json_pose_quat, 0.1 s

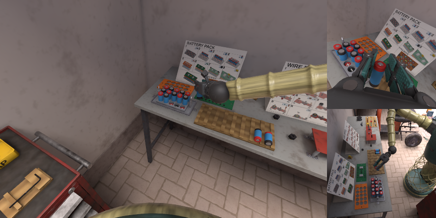R 846 -29 199, 85 29 -45, 33 -94 3, 31. Base. Camera 131 17 668, 71 16 -68, 21 -98 0
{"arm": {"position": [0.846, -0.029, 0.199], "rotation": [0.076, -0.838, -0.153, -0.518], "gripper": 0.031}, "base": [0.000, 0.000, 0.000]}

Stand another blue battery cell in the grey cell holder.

{"arm": {"position": [0.848, 0.034, 0.199], "rotation": [0.101, -0.779, -0.185, -0.590], "gripper": 0.020}}
